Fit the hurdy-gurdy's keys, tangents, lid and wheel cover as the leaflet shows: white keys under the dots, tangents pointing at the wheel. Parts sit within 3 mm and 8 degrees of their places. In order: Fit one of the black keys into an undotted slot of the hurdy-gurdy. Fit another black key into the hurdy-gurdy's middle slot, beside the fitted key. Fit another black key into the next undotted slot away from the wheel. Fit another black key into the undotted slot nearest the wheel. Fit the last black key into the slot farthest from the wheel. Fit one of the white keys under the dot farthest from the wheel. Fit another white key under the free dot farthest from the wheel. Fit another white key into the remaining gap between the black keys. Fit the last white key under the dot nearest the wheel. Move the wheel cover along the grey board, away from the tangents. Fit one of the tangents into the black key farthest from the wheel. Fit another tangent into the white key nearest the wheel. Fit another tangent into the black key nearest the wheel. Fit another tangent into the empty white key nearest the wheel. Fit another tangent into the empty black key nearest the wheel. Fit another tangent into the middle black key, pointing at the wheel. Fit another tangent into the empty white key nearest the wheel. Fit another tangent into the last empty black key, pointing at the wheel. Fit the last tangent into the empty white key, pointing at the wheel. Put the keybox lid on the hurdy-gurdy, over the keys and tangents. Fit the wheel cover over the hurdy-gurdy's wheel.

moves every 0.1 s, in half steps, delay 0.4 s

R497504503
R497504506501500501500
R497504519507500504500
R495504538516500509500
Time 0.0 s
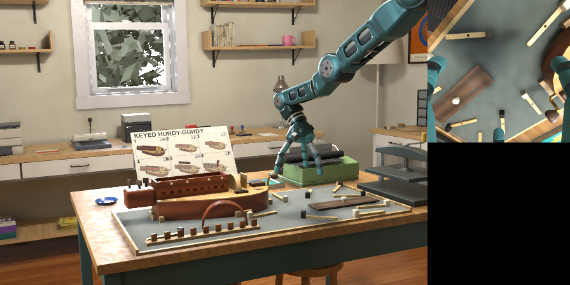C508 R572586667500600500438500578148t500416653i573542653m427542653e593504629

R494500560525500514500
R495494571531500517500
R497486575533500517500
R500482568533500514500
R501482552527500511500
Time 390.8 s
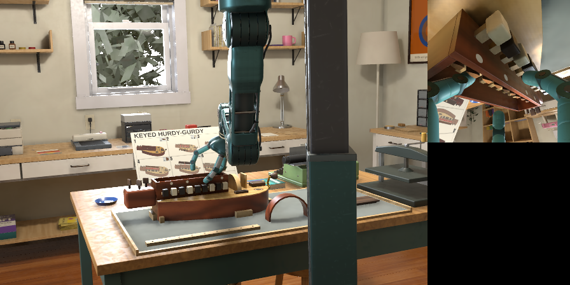C508 R489591672443582503441462429073t500455653i539523652m462522653e521558588

R501470503t500503500i498499500m503498500
R501462503t500509500i493496500m508496500
R505460503t500512500i490494500m511494500
R522460510505498493500t500512500i490494500m511494500
R541464518509494487500t500512500i490494500m511494500
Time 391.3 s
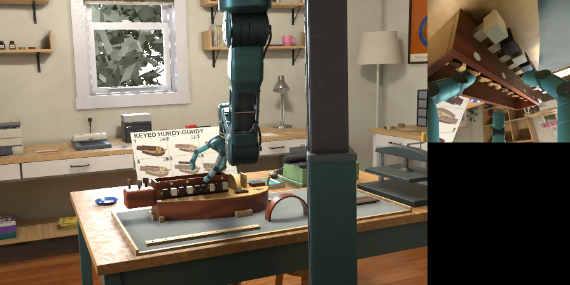C508 R489589672444582503441462429072t500455653i539522652m462522653e521558588

R565476533515488479500t500506500i491495500m505497500
R584490544518482466500t500505500i496498500m504498500
R599496554523474453500t500501500
R608500558524470444500t500505498i496498498m506496497
R610502556521470444500t500501500i498499500m501499500
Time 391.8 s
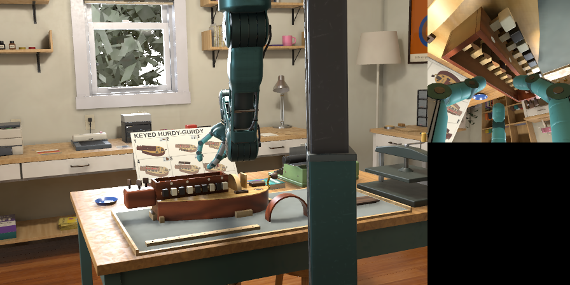C508 R494580675449586504441469426040t500473653i526515652m476514653e521555593

R605502553518472449500
R592500546513480460500t500498501m498501501
R577498536509488472500t500499500
R560498529507494486500
R546494522
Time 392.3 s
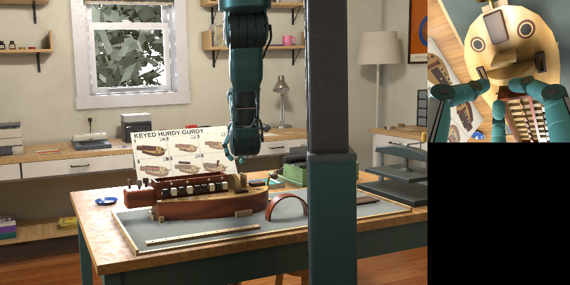C508 R522580691490599513457507410030t500477652i521512652m480511652e524553600

R526492511
hold
hold
hold
hold
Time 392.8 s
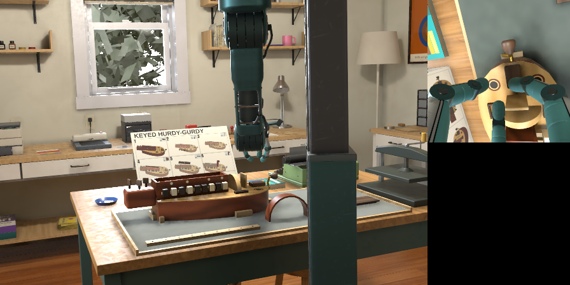C508 R538581700505599516467517407032t500476652i521512652m479512652e528550604

B500500499
B500500492
B500500480
R507486500 B500500465
R509486501 B500500451
B500500440
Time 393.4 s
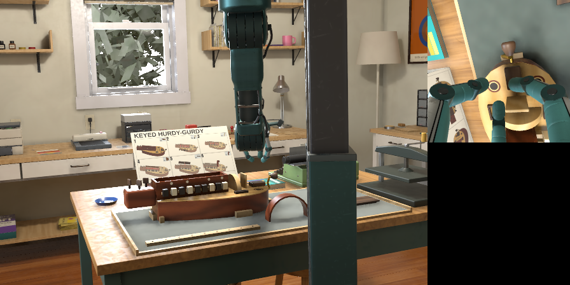C508 R538582700505599516467517407032t500476652i521512652m479512652e528550604

R509486500 B500500433
B500500428
B500500426
R505486498 B500500427
B500500432
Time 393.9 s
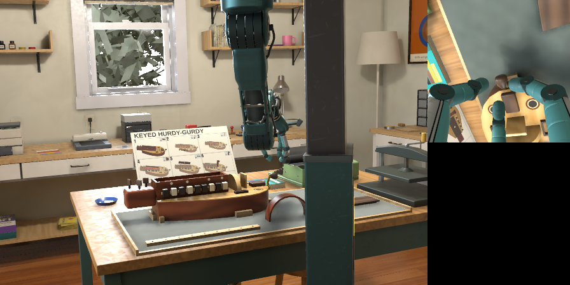C508 R555582699507599515456517412032t500476652i521512652m479512652e535550606

B500499440
R502488498 B500499450
R500488500 B498500459
B498500473
hold
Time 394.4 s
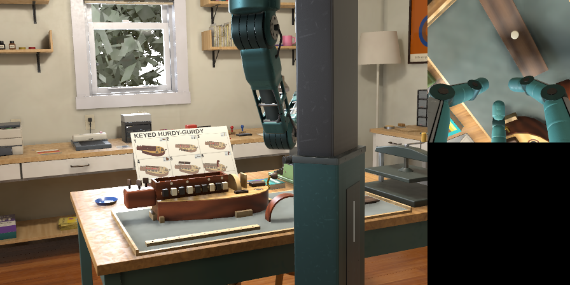C508 R597582690511599513433517428032t500476652i521512652m479512652e549550606

R502484498
hold
hold
hold
hold
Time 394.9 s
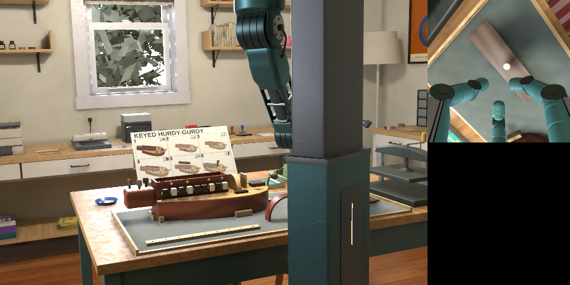C508 R613582682513599511424517437032t500476652i521512652m479512652e555550606

hold
hold
hold
R504504498
R504526498
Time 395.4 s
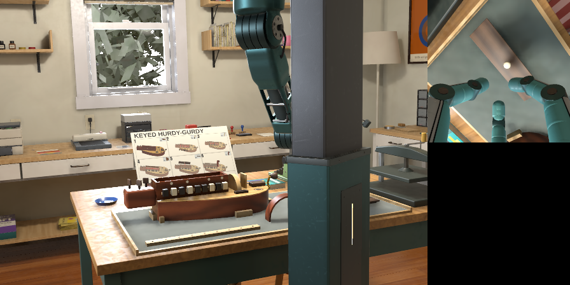C508 R612582683513599511425517437032t500476652i521512652m479512652e555550606

R506546496
R506558496504500496500
R506562496
R506556498
R506538498506500496500
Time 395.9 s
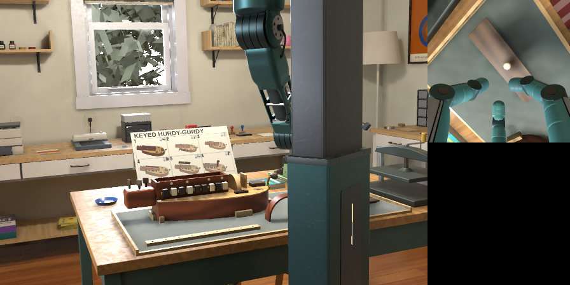C508 R612584683513599511425517437032t500476652i521512652m479512652e555550605

R508520501
R508500501
hold
hold
hold
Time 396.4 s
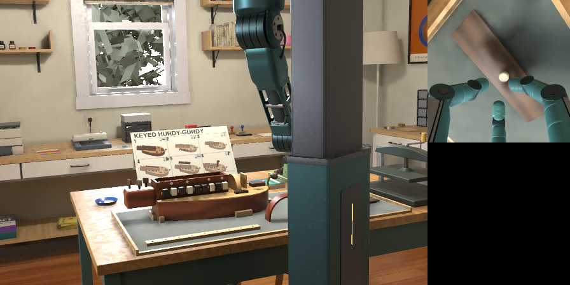C508 R613604683513598511425517436032t500475652i521512652m479512652e553552603

R510492505
R512506507508500495500
R512510507
R512506507
R514496507
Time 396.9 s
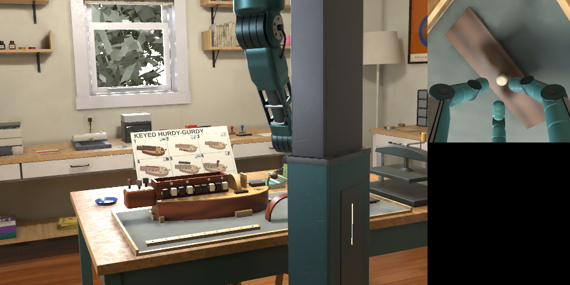C508 R613607682513599511425517436032t500475652i521512652m479512652e553552602

R514484507
R513474509
R513468509511502493500
hold
R513462509t500503500i498499500m502499500
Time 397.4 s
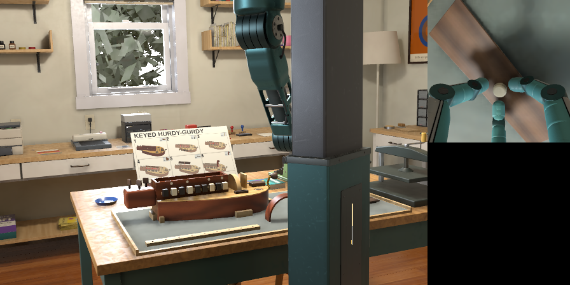C508 R613617682513599511425517436032t500475652i521512652m479512652e554551603

Rt500505500i496498500m504498500
Rt500505500i496498500m504498500
Rt500505500i496498500m504497500
Rt500505500i496498500m504497500
R513464509t500501500i498499500m502499500
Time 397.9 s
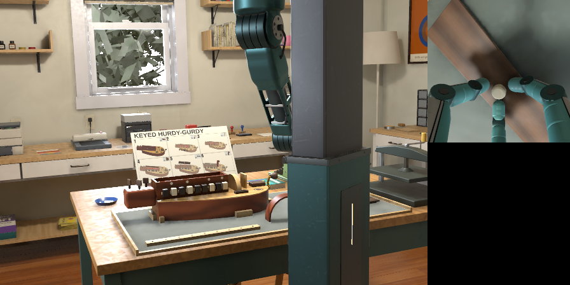C508 R613618682513598511425518436030t500477652i520512652m480512652e553552603

Rt500505498i493496497m507496497
R513464509508500495500t500510495i487493493m513493493
Rm511494494
Ri490494494
hold
Ri489493494m510494494
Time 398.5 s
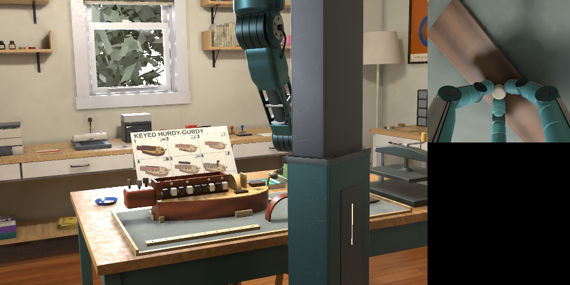C508 R613618682513598511425518436017t500483652i515509652m486508652e553552603

Rt500509496m511494494
R513460509t500510495i488493493m512493493
R512444507i487492493
R510424505
R508404503506500496500t500510495i486492492m513492492
R504392500t500511494i485491491
R494392500504500498500t500513494i484490491m515491491
